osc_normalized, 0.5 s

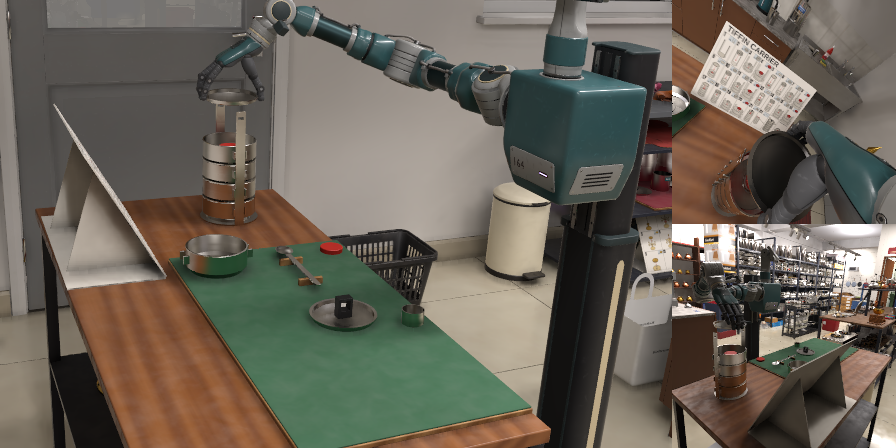R 479 -616 290, 2 2 -100, 99 -13 2, 96, tips 15 -18 119, 21 114 119, 4 114 120, -12 112 119, -28 109 99. Base. Camera 1129 1317 737, -41 -85 -34, -91 41 5

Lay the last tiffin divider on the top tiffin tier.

[-0.003, -0.004, -0.261, 0.022, -0.011, 0.001, -1.00, 0.000, 0.000, 0.000, 0.000, 0.000, 0.000, 0.000, 0.000, 0.000, 0.000, 0.000, 0.000, 0.000, 0.000, 0.000, 0.000, 0.000, 0.000]
